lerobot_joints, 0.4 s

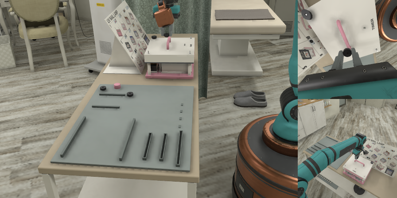R joints -17 0 100 0 79 -88, 634 174 192, 1 1 -100, -97 -26 -1, 26. Camera -35 1363 610, 48 -73 -48, -85 -53 -5
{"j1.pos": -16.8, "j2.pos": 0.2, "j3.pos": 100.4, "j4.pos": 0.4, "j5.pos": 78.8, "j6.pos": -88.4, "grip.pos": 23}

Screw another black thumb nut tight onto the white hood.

{"j1.pos": -8.0, "j2.pos": -3.7, "j3.pos": 104.4, "j4.pos": 0.2, "j5.pos": 79.2, "j6.pos": -136.5, "grip.pos": 0}
